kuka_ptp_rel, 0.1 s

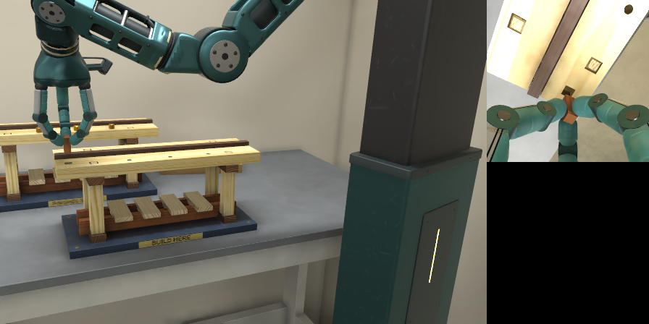R joints -69 36 78 -42 -106 -109, 318 430 217, -1 0 -100, -96 29 0, 8, tips 0 -10 151, 12 7 152, -11 7 152. Torso joints 812. Base. Camera -501 714 425, 73 -62 -28, -64 -77 5

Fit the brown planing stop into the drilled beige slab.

PTP_REL {A1 -0.07, A2 -0.15, A3 -0.26, A4 0.04, A5 0.27, A6 0.33}
GRIP(0.0)
